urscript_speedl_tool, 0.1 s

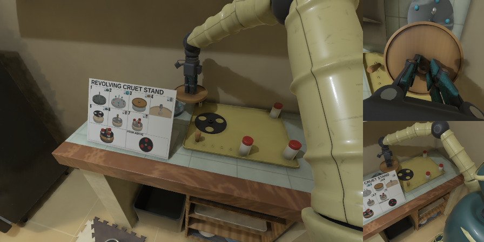R 49 431 791, 0 100 0, 42 0 91, 25. Base. Camera 596, 0 64 77, 100 0 0

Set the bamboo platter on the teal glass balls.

speedl(in_tool([0.224, -0.017, -0.049, 0.00, 0.00, 0.00]), a=5)
rq_move(221)
set_base([0.000, 0.000, 0.00])
